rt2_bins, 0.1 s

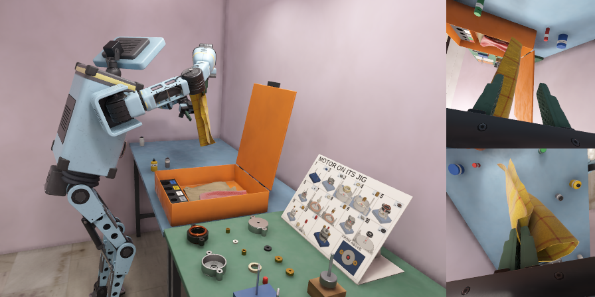R 535 -66 466, 3 8 -100, -96 26 -1, 3. L 561 92 283, -1 -88 -47, 100 -1 0, 49. Base. Camera -284 -1569 642, 52 81 -28, 85 -53 5

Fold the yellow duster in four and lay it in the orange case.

0 128 128 128 128 128 128 250 128 132 132 128 128 128 129 128 128 128
